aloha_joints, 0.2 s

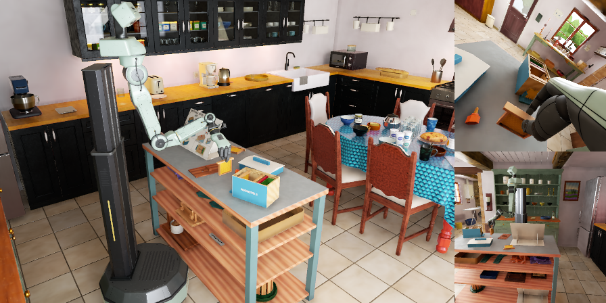R joints -25 7 104 -40 -100 71, 552 77 140, 3 -3 -100, 55 -84 4, 3, tips 20 40 148, 21 71 150, 8 53 77, -13 50 68. Torso joints 822. Base. Camera 554 -1878 1007, 1 92 -39, 100 -1 -1
[-0.431, 0.126, 1.810, -0.690, -1.754, 1.233, 0.03, 0.020, 0.040, 0.148, 0.021, 0.071, 0.150, 0.008, 0.053, 0.077, -0.013, 0.050, 0.068, 0.822, 0.000, 0.000, 0.000]

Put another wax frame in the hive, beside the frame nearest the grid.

[-0.349, 0.160, 1.877, -0.686, -1.756, 1.093, 0.00, 0.022, 0.052, 0.145, 0.023, 0.060, 0.146, 0.008, 0.053, 0.077, -0.013, 0.052, 0.067, 0.822, 0.000, 0.000, 0.000]
